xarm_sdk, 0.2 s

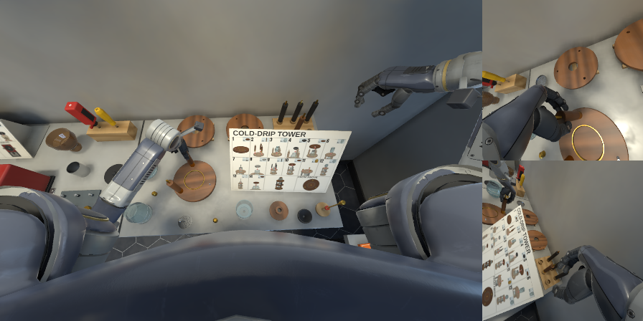R 401 -369 393, 4 3 -100, 77 64 5, 33, tips 15 23 125, 24 71 125, 6 71 125, -10 40 66, -22 39 59. L 414 205 134, -24 -10 -97, -88 -40 26, 21, tips 16 -29 124, 24 -65 125, 6 -65 125, -10 -40 64, -21 -39 58. Base. Head -3 66. Camera 92 -4 767, 41 -2 -91, -5 -100 0
right.set_servo_cartesian([401.0, -369.0, 392.6, 177.2, 0.1, 129.7])
right.set_gripper_position(291)
right.move_thumb(14.8, 22.7, 124.7)
right.move_index(24.2, 70.6, 125.3)
right.move_middle(5.9, 70.5, 125.0)
right.move_ring(-10.1, 40.3, 66.0)
right.move_little(-21.5, 39.1, 59.1)
left.set_servo_cartesian([414.0, 205.3, 133.6, 164.9, 0.3, -65.3])
left.set_gripper_position(182)
left.move_thumb(15.8, -29.0, 124.0)
left.move_index(23.6, -64.7, 125.0)
left.move_middle(5.7, -64.5, 125.0)
left.move_ring(-9.7, -40.0, 63.8)
left.move_little(-21.2, -39.1, 57.7)
base.move(0.0, 0.0, 0.0)
head.move(-2.9, 65.9)

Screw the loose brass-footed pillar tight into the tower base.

right.set_servo_cartesian([401.1, -368.9, 392.4, 177.2, 0.1, 129.7])
right.set_gripper_position(296)
right.move_thumb(14.5, 21.9, 124.7)
right.move_middle(5.8, 70.1, 125.1)
right.move_ring(-10.2, 40.2, 65.5)
right.move_little(-21.2, 39.0, 58.8)
left.set_servo_cartesian([414.1, 204.7, 133.6, 164.7, -0.2, -93.8])
left.set_gripper_position(50)
left.move_thumb(15.4, -36.2, 122.4)
left.move_index(23.5, -62.1, 124.3)
left.move_middle(5.7, -60.7, 123.6)
left.move_ring(-9.7, -40.0, 60.9)
left.move_little(-21.0, -39.0, 56.5)
base.move(0.0, 0.1, 0.0)
